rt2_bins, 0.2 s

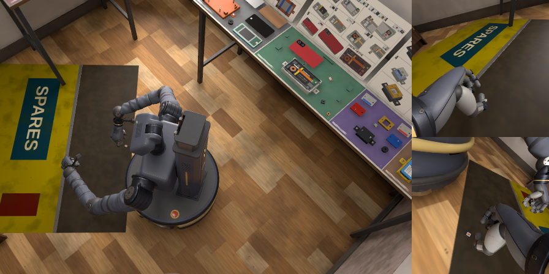R 403 -181 81, -14 1 -99, 5 100 0, 13, tips 18 27 106, 17 67 108, 7 43 74, -10 40 66, -22 39 59. L 634 31 80, -10 -39 -91, -97 26 0, 7, tips 18 -31 106, 18 -64 108, 6 -43 74, -10 -40 66, -21 -39 60. Base. Camera -280 521 2164, 8 -39 -92, -96 -29 4

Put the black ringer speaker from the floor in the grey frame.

0 128 128 114 128 128 128 221 128 128 128 128 128 128 128 128 128 128 128 128 128 128 128 128 128 114 128 128 128 236 128 128 128 128 128 128 128 128 128 128 128 128 128 128 128 128 128 128
